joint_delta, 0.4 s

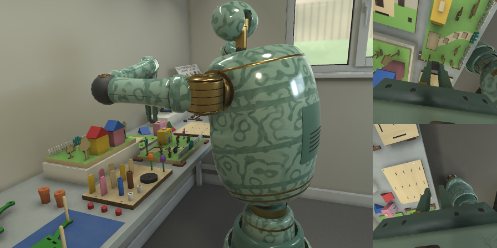R joints 127 84 -95 113 151 -136 -25, 404 -441 207, 0 -1 -100, -96 -27 0, 22. L joints 104 23 -81 101 136 -123 48, 481 68 155, 0 1 -100, -95 -30 0, 17. Torso joints 241. Base. Camera -338 862 420, 61 -75 -25, -79 -62 -5

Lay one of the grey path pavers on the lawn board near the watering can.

R498500499500497504497500 L398424489486369546503492 T501 B500500500
